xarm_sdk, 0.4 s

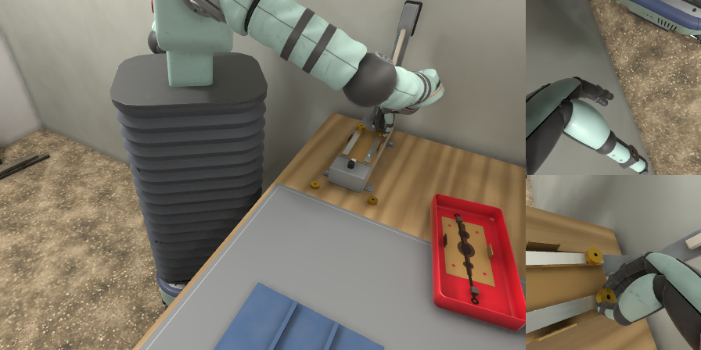R 497 -136 838, 0 -2 -100, 3 100 -2, 16, tips 12 26 104, 19 54 105, 4 54 104. L -103 383 500, -68 30 -67, -70 0 71, 81, tips 13 10 103, 18 -89 104, 3 -89 105. Base. Camera -2 -906 1366, 15 75 -64, 98 -17 3
right.set_servo_cartesian([497.1, -136.2, 838.5, -178.9, -0.2, 178.5])
right.set_gripper_position(166)
right.move_thumb(12.4, 25.6, 103.8)
right.move_index(19.1, 54.4, 105.2)
right.move_middle(3.7, 53.6, 104.1)
left.set_servo_cartesian([-102.5, 382.9, 500.4, 133.0, 12.4, -102.5])
left.set_gripper_position(850)
left.move_thumb(12.7, 10.3, 103.3)
left.move_index(17.8, -89.0, 104.3)
left.move_middle(3.4, -89.5, 105.3)
base.move(0.0, 0.0, 0.0)

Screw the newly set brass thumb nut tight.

right.set_servo_cartesian([495.8, -134.7, 837.7, -179.5, 0.1, 134.3])
right.set_gripper_position(17)
right.move_thumb(14.4, 37.8, 99.8)
right.move_index(18.9, 46.1, 102.7)
right.move_middle(4.8, 49.1, 102.8)
left.set_servo_cartesian([-102.4, 383.0, 500.1, 133.0, 12.3, -102.5])
base.move(0.1, 0.0, 0.0)
